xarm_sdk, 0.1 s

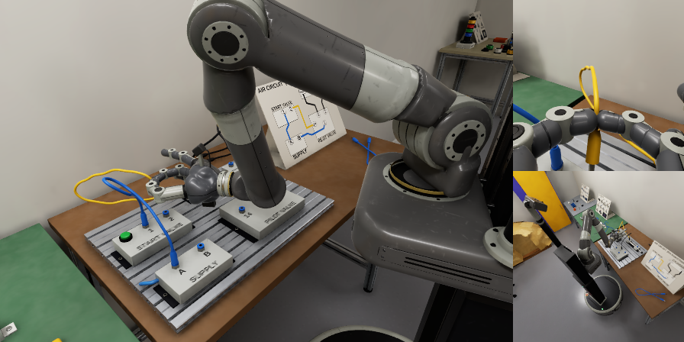R 649 63 157, 98 18 -7, 18 -98 0, 0, tips 0 -13 159, 30 94 176, 0 8 161, -30 94 177. Base. Camera 137 617 590, 34 -80 -50, -92 -39 -1
arm.set_servo_cartesian([648.8, 63.2, 157.3, -176.7, -85.8, 6.9])
arm.set_gripper_position(0)
arm.move_thumb(0.0, -13.1, 158.7)
arm.move_index(30.3, 94.2, 176.4)
arm.move_middle(0.0, 7.6, 161.1)
arm.move_ring(-30.3, 94.1, 176.6)
base.move(0.0, 0.0, 0.0)

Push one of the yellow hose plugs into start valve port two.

arm.set_servo_cartesian([649.4, 63.0, 155.2, -176.5, -85.8, 6.6])
arm.move_thumb(0.0, 2.7, 148.5)
arm.move_middle(0.0, -16.8, 143.4)
